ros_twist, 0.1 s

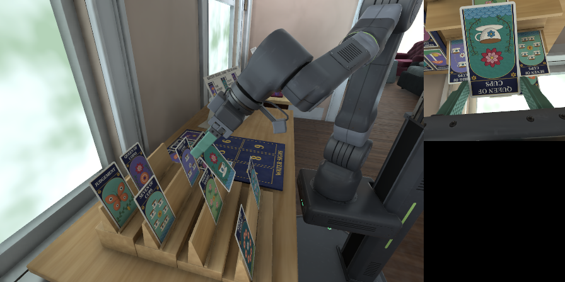R 490 335 243, 60 -2 -80, 4 100 1, 80. Base. Camera 375 724 467, 21 -85 -48, -97 -24 0

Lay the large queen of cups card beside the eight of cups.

twist: {linear: {x: 0.029, y: -0.202, z: -0.079}, angular: {x: 0.05, y: 0.64, z: -0.02}}
gripper: {position: 0.077}
cmd_vel: {linear: {x: 0.000, y: 0.000}, angular: {z: 0.00}}
